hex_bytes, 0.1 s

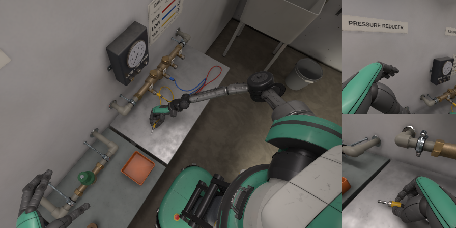R -19 957 358, -22 84 -50, -90 2 43, 1, tips 14 36 124, 16 59 126, 6 45 64, -10 42 57, -22 42 52. L -212 502 14, 22 65 73, 71 40 -58, 96, tips 15 12 123, 21 -106 124, 4 -106 125, -13 -107 122, -28 -104 102. Base. Camera 990, 6 91 40, 100 -7 0

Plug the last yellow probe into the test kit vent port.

8247F07FA7B981B859FF4800800800800800800800800800800800800800800800800800800800800800000800800800800800800800800800800800800800800800800800800
